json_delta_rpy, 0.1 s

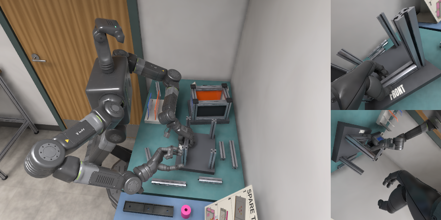R 299 -400 1130, 100 -4 0, 4 100 -1, 43, tips 15 17 124, 24 75 125, 6 76 125, -10 40 66, -22 39 59. L 364 -163 896, 3 -4 -100, -97 25 -4, 19, tips 15 -28 124, 24 -62 126, 6 -62 125, -10 -42 56, -22 -42 51. Base. Camera 236 -886 1904, 2 71 -70, 100 -5 -3

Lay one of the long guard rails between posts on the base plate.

{"left": {"position": {"x": -0.6, "y": 0.0, "z": 1.3}, "grip": 0.05, "thumb": {"thumb_x": 0.0, "thumb_y": 11.0, "thumb_z": 2.0}, "index": {"index_x": 1.0, "index_y": -5.0, "index_z": 1.0}, "middle": {"middle_x": 0.0, "middle_y": -4.0, "middle_z": 2.0}}}
